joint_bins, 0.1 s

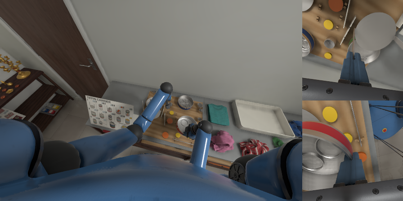R joints 18 -18 122 14 -104 -87, 325 -239 162, 6 23 -97, -96 29 1, 4. L joints -33 27 85 -6 -104 35, 542 -60 252, 18 1 -98, -7 100 0, 3. Torso joints 831. Base. Camera 101 4 944, 55 4 -84, 7 -100 0

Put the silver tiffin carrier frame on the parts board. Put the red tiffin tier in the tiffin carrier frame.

128 128 128 128 128 128 0 120 120 140 126 122 141 0 128 128 128 128
